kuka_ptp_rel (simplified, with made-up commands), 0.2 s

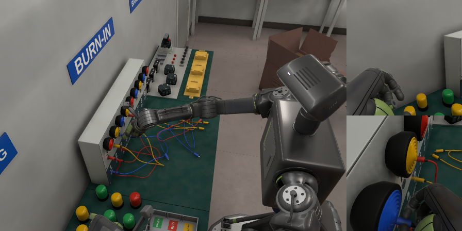R joints 63 14 -55 70 20 -92 145, 680 -131 137, 61 32 -73, 5 -93 -37, 0, tips 17 36 106, 19 57 109, 7 45 63, -10 43 55, -22 42 51. L joints 60 72 -56 98 95 -36 17, 563 303 238, 23 -51 -83, -95 8 -31, 10, tips 18 -30 106, 18 -65 108, 6 -44 74, -10 -40 67, -21 -39 59. Torso joints 403. Base. Camera 294 647 1030, 15 -73 -67, -98 -20 1

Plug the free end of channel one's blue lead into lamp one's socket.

R: PTP_REL {A1 0.12, A2 -0.11, A3 0.02, A4 -0.09, A5 0.01, A6 -0.07, A7 -0.03}
R: SET_thumb({thumb_x 0.8, thumb_y 0.8, thumb_z -1.8})
R: SET_index({index_x 0.6, index_y -0.9, index_z -1.5})
L: GRIP(9.8)
